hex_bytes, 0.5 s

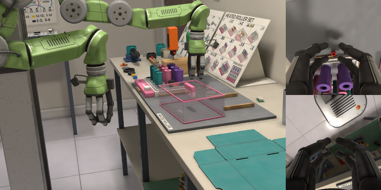R -159 428 1161, 0 100 0, 31 0 95, 9, tips 18 -12 147, 18 12 146, -18 12 146, -18 -13 147. L 192 405 1564, -6 100 0, 4 0 -100, 22, tips 18 19 146, 18 -19 147, -18 -19 146, -18 19 146. Base. Camera 1245, -2 29 96, 100 6 0

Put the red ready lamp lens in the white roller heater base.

800800800800800800EE180080080080080080080080080080080080079F81D9547EC80E798D35800800800800800800800800800800800800800800800
